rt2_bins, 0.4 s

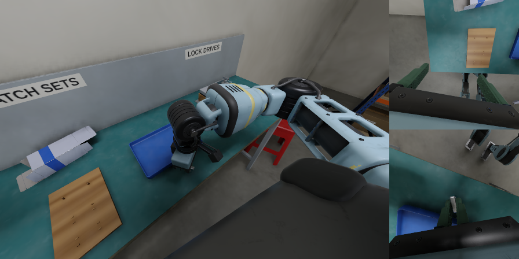R 407 -120 28, 0 0 -100, -70 72 0, 11. L 403 338 274, 0 0 -100, 0 -100 0, 110. Base. Head -28 46. Camera 206 -37 428, 62 -32 -72, -46 -89 0

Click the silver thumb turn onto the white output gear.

0 131 117 168 128 128 123 255 128 128 128 128 128 128 0 128 128 128 128 128
